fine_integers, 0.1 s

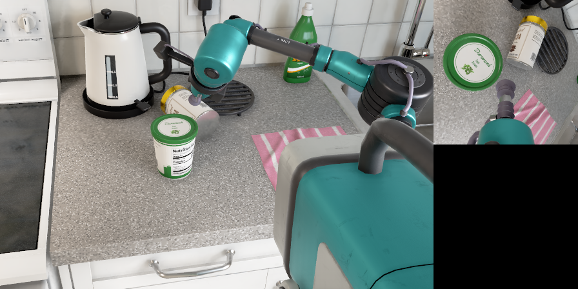R 505 -438 173, 49 -35 -80, 28 -81 52, 40. Camera 40 244 685, 41 -69 -60, -84 -54 5
50508,-43819,17272,25450,5554,5851,4000

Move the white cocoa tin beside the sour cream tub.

52255,-46791,15272,25848,6087,3924,4000
